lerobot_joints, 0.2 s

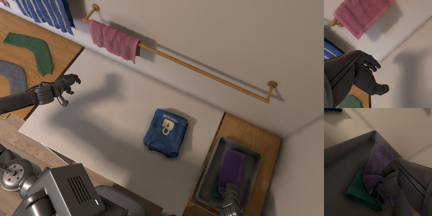R joints 57 97 -96 109 32 -15 59, 403 -472 843, 10 0 -99, 99 -1 10, 2, tips 9 35 103, 14 49 105, 2 49 105, -11 44 103, -23 45 92. L joints 91 89 -107 122 36 -39 61, 496 370 963, 26 0 -96, -96 0 -26, 43, tips 13 -12 105, 18 -67 105, 3 -68 105, -11 -68 102, -23 -69 92. Torso joints 730. Base. Camera 118 -185 1999, 41 12 -90, 44 -90 8
{"right_j1.pos": 56.9, "right_j2.pos": 97.0, "right_j3.pos": -96.1, "right_j4.pos": 109.5, "right_j5.pos": 31.6, "right_j6.pos": -15.0, "right_j7.pos": 58.7, "right_grip.pos": 2, "right_thumb_x.pos": 9.4, "right_thumb_y.pos": 35.0, "right_thumb_z.pos": 103.0, "right_index_x.pos": 14.1, "right_index_y.pos": 49.4, "right_index_z.pos": 105.3, "right_middle_x.pos": 2.4, "right_middle_y.pos": 49.3, "right_middle_z.pos": 105.0, "right_ring_x.pos": -11.0, "right_ring_y.pos": 43.8, "right_ring_z.pos": 102.6, "right_little_x.pos": -22.8, "right_little_y.pos": 44.6, "right_little_z.pos": 91.9, "left_j1.pos": 91.1, "left_j2.pos": 88.6, "left_j3.pos": -107.3, "left_j4.pos": 121.6, "left_j5.pos": 35.9, "left_j6.pos": -38.6, "left_j7.pos": 60.6, "left_grip.pos": 53, "left_thumb_x.pos": 12.6, "left_thumb_y.pos": -11.6, "left_thumb_z.pos": 104.5, "left_index_x.pos": 17.7, "left_index_y.pos": -66.9, "left_index_z.pos": 105.2, "left_middle_x.pos": 2.9, "left_middle_y.pos": -67.7, "left_middle_z.pos": 105.4, "left_ring_x.pos": -11.0, "left_ring_y.pos": -68.0, "left_ring_z.pos": 101.9, "left_little_x.pos": -23.5, "left_little_y.pos": -69.4, "left_little_z.pos": 92.1, "t1.pos": 729.9, "forward.pos": 0.0, "left.pos": 0.0, "turn_left.pos": 0.0}

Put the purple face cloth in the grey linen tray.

{"right_j1.pos": 52.4, "right_j2.pos": 96.3, "right_j3.pos": -89.6, "right_j4.pos": 108.6, "right_j5.pos": 48.1, "right_j6.pos": -18.4, "right_j7.pos": 43.7, "right_grip.pos": 0, "right_thumb_x.pos": 13.8, "right_thumb_y.pos": 40.0, "right_thumb_z.pos": 100.0, "right_index_x.pos": 17.2, "right_index_y.pos": 44.3, "right_index_z.pos": 102.9, "right_middle_x.pos": 3.4, "right_middle_y.pos": 48.7, "right_middle_z.pos": 104.0, "right_ring_x.pos": -10.5, "right_ring_y.pos": 48.2, "right_ring_z.pos": 102.1, "right_little_x.pos": -23.8, "right_little_y.pos": 50.5, "right_little_z.pos": 91.9, "left_j1.pos": 91.1, "left_j2.pos": 88.5, "left_j3.pos": -107.3, "left_j4.pos": 121.5, "left_j5.pos": 36.0, "left_j6.pos": -38.6, "left_j7.pos": 60.6, "left_grip.pos": 54, "left_thumb_x.pos": 12.8, "left_thumb_y.pos": -12.1, "left_thumb_z.pos": 104.5, "left_index_x.pos": 17.6, "left_index_y.pos": -66.3, "left_index_z.pos": 105.3, "left_middle_x.pos": 3.0, "left_middle_y.pos": -66.9, "left_middle_z.pos": 105.4, "left_ring_x.pos": -10.9, "left_ring_y.pos": -68.1, "left_ring_z.pos": 101.9, "left_little_x.pos": -23.4, "left_little_y.pos": -68.6, "left_little_z.pos": 92.1, "t1.pos": 729.9, "forward.pos": -0.1, "left.pos": 0.0, "turn_left.pos": 0.0}
